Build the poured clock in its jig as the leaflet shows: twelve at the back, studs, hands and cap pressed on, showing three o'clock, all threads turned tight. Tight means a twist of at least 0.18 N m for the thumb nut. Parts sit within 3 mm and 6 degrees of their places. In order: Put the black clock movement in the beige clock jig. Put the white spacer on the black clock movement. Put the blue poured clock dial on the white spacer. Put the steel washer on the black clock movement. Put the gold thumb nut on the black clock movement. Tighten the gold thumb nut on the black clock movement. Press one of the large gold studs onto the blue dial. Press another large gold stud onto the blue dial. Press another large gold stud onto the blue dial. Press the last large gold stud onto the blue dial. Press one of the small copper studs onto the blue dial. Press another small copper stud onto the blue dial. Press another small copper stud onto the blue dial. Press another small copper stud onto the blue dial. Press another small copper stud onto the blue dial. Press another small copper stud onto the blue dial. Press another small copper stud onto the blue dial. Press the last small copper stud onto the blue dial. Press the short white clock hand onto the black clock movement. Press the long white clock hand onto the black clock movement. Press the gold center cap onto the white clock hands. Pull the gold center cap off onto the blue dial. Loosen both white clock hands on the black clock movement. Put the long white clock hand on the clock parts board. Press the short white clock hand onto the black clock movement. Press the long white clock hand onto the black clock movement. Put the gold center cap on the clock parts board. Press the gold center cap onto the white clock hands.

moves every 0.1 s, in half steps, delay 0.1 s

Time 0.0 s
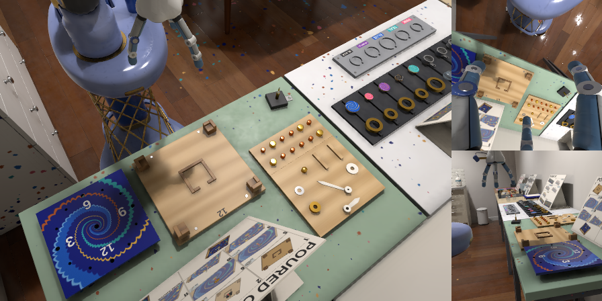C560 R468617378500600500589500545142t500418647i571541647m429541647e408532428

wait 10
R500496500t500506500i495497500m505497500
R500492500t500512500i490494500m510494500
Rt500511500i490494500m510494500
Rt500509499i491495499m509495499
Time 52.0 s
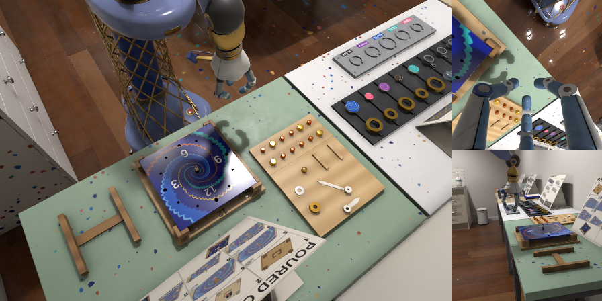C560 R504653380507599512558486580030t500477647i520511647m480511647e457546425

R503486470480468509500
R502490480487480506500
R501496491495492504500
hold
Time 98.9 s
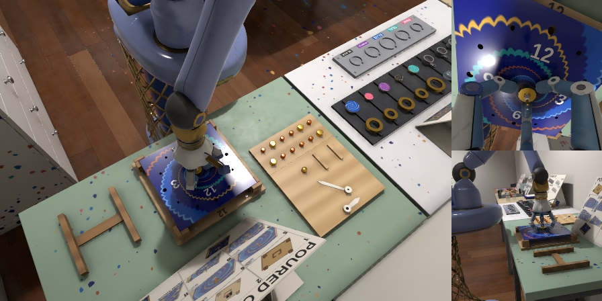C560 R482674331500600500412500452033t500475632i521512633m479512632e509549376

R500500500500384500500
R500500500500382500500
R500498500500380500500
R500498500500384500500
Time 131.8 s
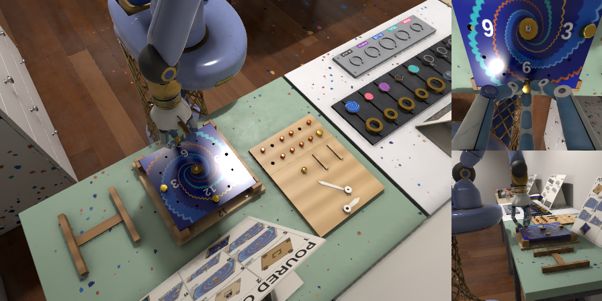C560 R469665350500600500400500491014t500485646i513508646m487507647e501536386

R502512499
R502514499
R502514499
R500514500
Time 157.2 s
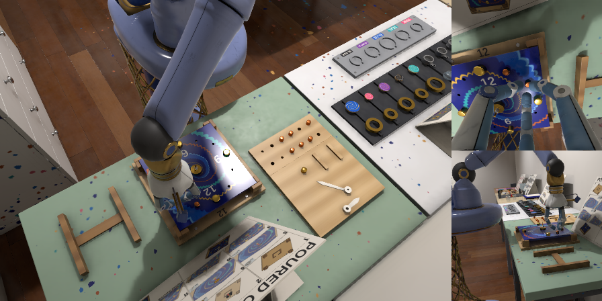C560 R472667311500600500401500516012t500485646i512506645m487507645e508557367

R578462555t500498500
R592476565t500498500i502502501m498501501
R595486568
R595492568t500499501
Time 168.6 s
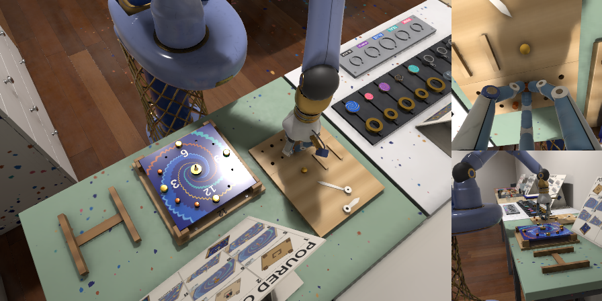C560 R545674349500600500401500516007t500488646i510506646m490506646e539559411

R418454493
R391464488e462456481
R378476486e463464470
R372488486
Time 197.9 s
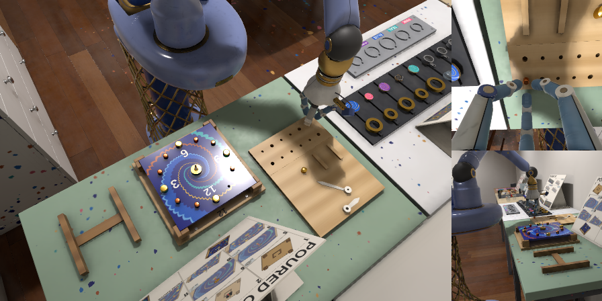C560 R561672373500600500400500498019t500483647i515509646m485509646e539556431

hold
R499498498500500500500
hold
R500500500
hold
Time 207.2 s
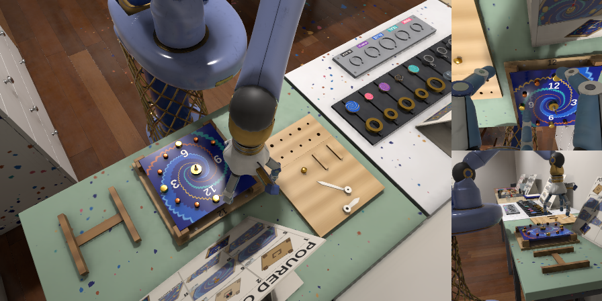C560 R510658319500600500400500502110t500435647i554531647m447531647e525553387

R548500491499506498500t500508500i490494500m510494500
R548500491500506500500t500508500i490494500m510495500
R548500491500506500500t500508499i490494495m510494495
R550500492500506500500t500508500i490494491m510494491
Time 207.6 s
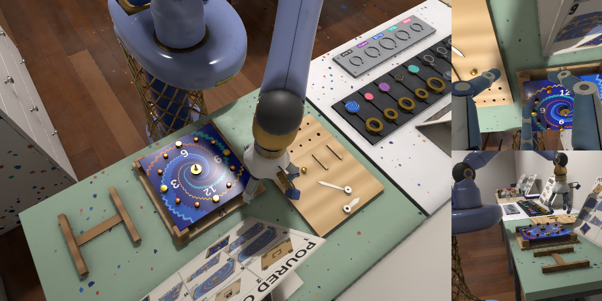C560 R521658317500600500400500506084t500444647i541523647m459523647e528556389

R549498491499506498500t500509500i489494488m510494488
R549498491499506498500t500510498i490494490m510494490
R548500491500506500500t500512492i490494494m510495494e518524503
R549500491500506500500t500512489i491495497m510495497
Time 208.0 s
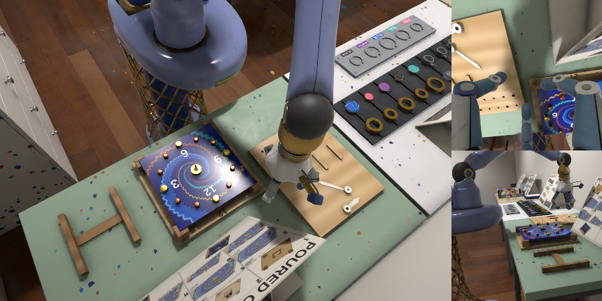C560 R531658315500600500401500511059t500454646i528516635m471516635e532560389

R549500491499506498500t500512488i495497499m506497499
R549500491499506498500t500510493i496498500m504497500
R549502491500506500500t500508497i498499500
R548502493500506500500t500506499m501499500
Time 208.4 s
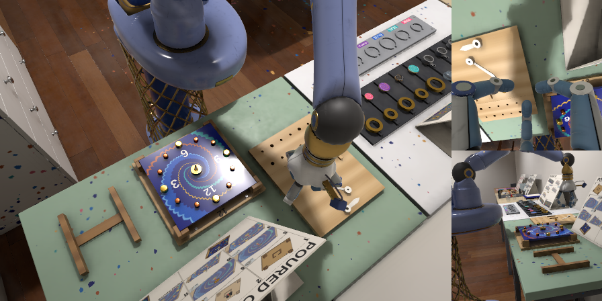C560 R542658313500600500401500515036t500469633i521512633m480512633e535565389

R548502491499506498500t500505500
R548504491499506498500t500499500m501500499
R549506491500506500500t500503500
R548506493500506500500
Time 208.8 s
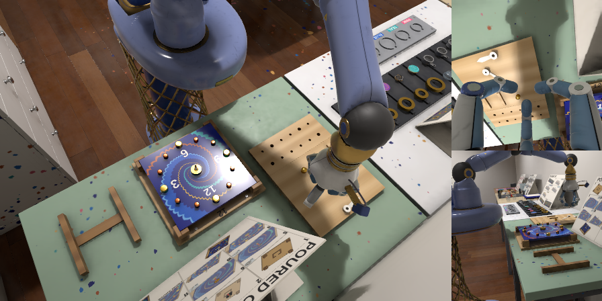C560 R552659311500600500402500520030t500475633i519511633m481511633e536571387

R548508491499506498500
R548510491499508498500
R548514491499508498500
R546516492499506498500
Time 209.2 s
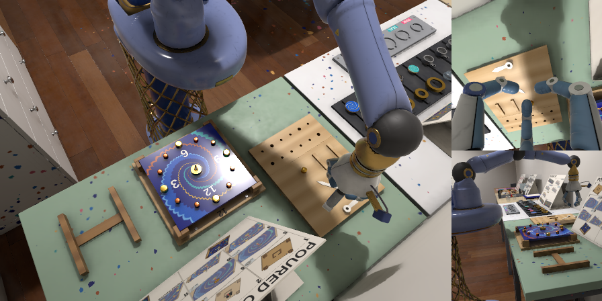C560 R565661309500600500403499526028t500478633i519511633m481511632e538578384

R539518492499504498500
R534524494499504498500
R528526495499506498500
R520524496
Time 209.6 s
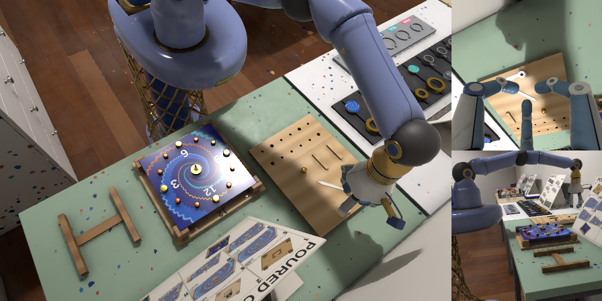C560 R573666308500600500404500530028t500478633i519511633m481511632e537586380

R512522498500504500500
R506522498
R502514499
R500506500
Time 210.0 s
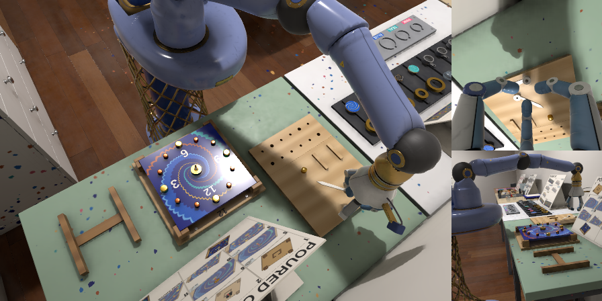C560 R575670307499600500405499532028t500478633i519511633m481511632e537591377

hold
hold
hold
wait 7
R500510500500504500500
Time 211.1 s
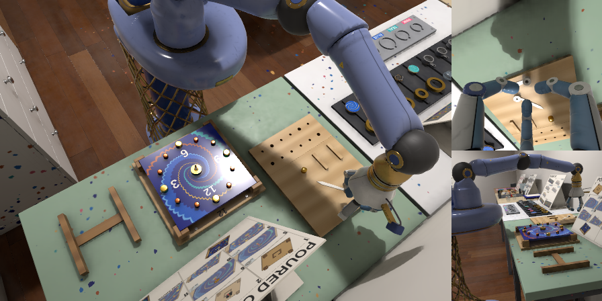C560 R575671307500600500405500532028t500478633i519511633m481511632e537592377

R498524501
R498536501499504498500
R500540500499504498500
R500534500
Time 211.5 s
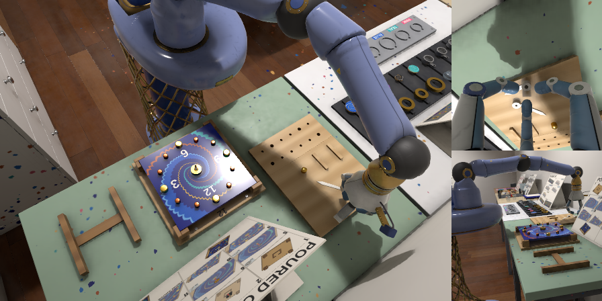C560 R575677307500600500406500535028t500478633i519511633m481511632e537594377

R500524500
R500510500
hold
hold
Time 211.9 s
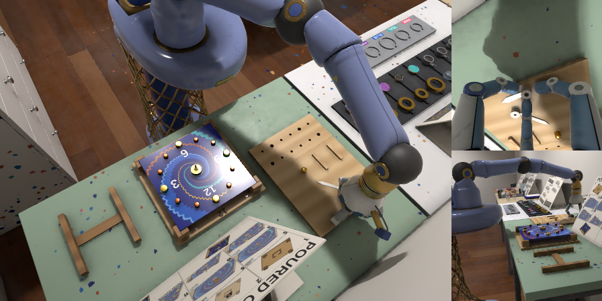C560 R575681307501600500406500535028t500478633i519511633m481511632e537597376

Rt500502500i497499500m502499501
Rt500505500i495497500m504498501
hold
R498500501t500504500i496497500m505497500
Rt500504500i495497500m505497500
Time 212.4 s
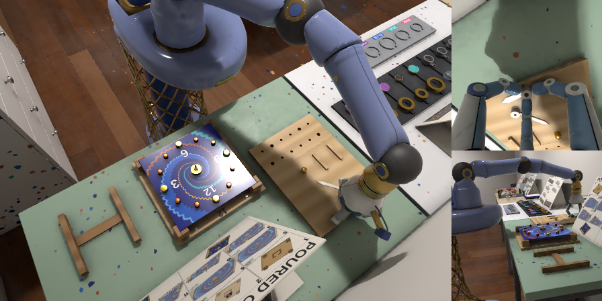C560 R575681307501600500406500535020t500482633i515509633m484509633e537597376

R500500500t500504500m505497500
Rt500502500i495497500m502498500
Rt500502498i495497497m505497496
Rt500508493i488493490m513492489
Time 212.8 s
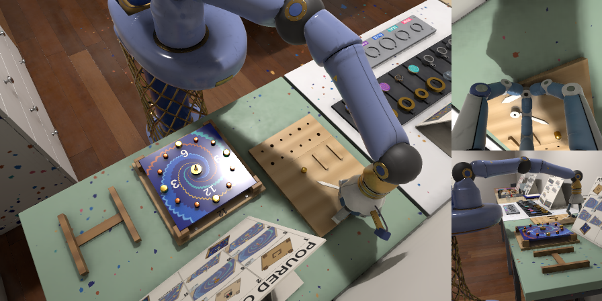C560 R575681307501600500406501535014t500485633i513507634m487508634e537597376

Rt500514489i482490482m519489482
Rt500515489i481489482m520489482
hold
Rt500514490
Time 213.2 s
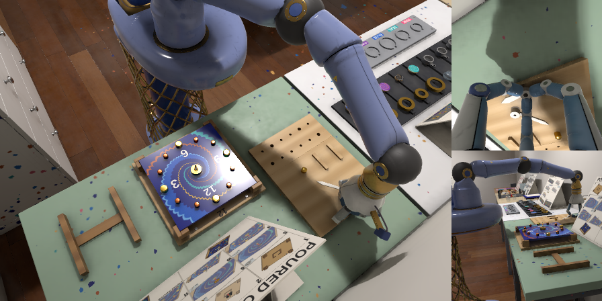C560 R575681307501600500406500535012t500485632i511506632m488507632e537597376

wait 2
R498486501500494500500
R496472501500484500500e506486511
R487458504500468500500e507468517
R475452508498454501500
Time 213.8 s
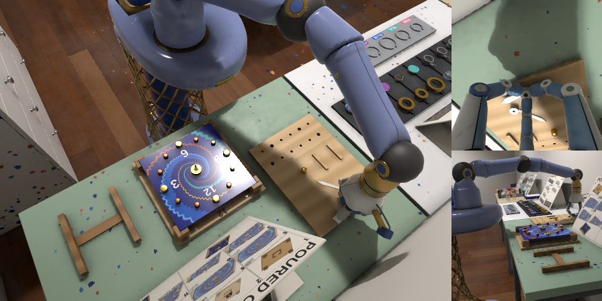C560 R574678307501600500405501530012t500485632i511506632m488507632e537595377

R457456511498446501500
R445462513501442502500
R440470515501440502500
R436476516501438502500
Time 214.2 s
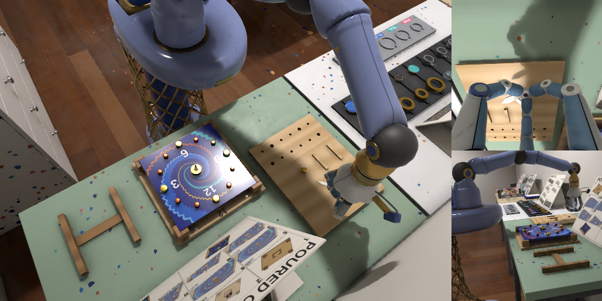C560 R566669309501600499400501492012t500485632i511506632m488507632e538582383

R434482517501440502500
R432486517501440502500e485450513
R431488515501440502500e482454510
R431492515501440502500e477454505
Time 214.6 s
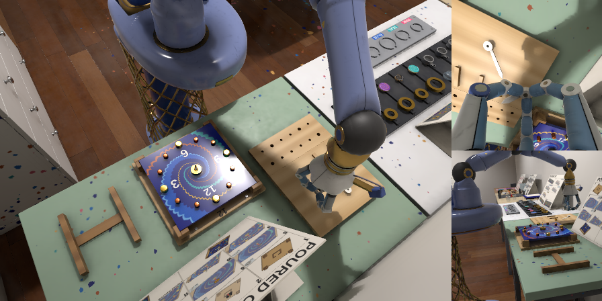C560 R552665313501600500415501448012t500485632i511506632m488507632e535569386

R431494515500440500500e471454501
R431494515500440500500
R432496517501440502500
R432498517499442503500m519488483
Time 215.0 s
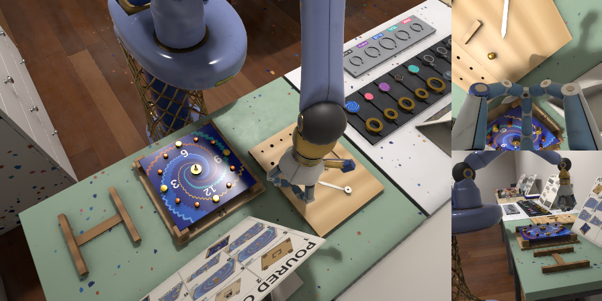C560 R537664317501600500447500415012t500485632i511506632m488507632e529559386

R431500515501442502500
R433498515501440502500
R431498515501438502500
R432498517500440500500
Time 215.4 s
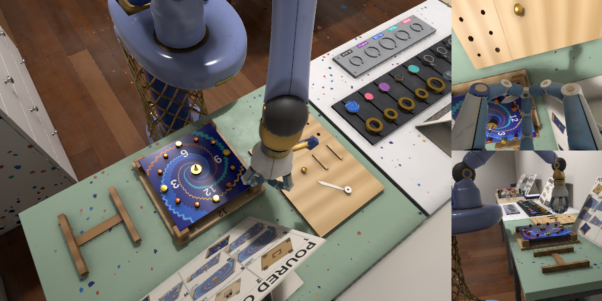C560 R522663320500600500489500401012t500485632i511506632m488507632e520550385

R432500517500440500500
R432500517501440502500
R432500517501440502500e458478492
R432498517501440502500
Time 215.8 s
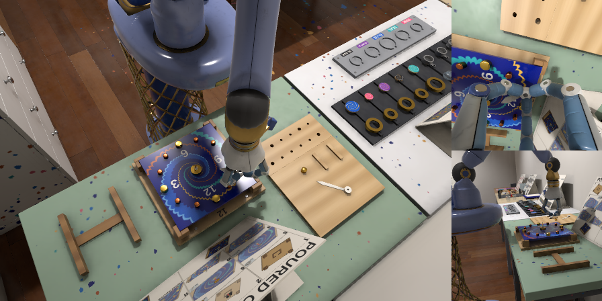C560 R509664324501600499529499404012t500485632i511506632m488507632e509543382

R432498517501442502500
R432500517500442500500
R436500516500444500500
R442500514501448502500
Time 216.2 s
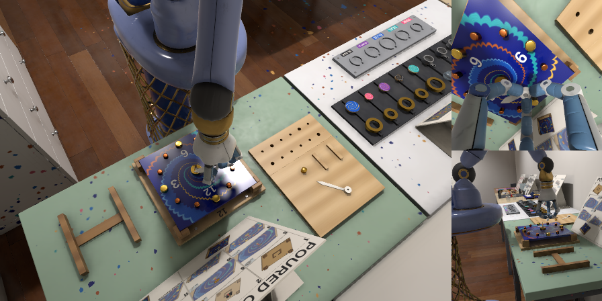C560 R494663328500600500568499427012t500485632i511506632m488507632e498538380

R455500510501460502500
R471498507500474500500
R485500505500488500500
R494500502501496502500
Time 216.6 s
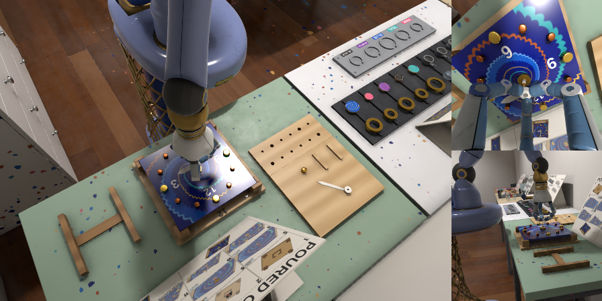C560 R483663330500600500589499454012t500485632i511506632m488507632e489536379

hold
hold
hold
hold
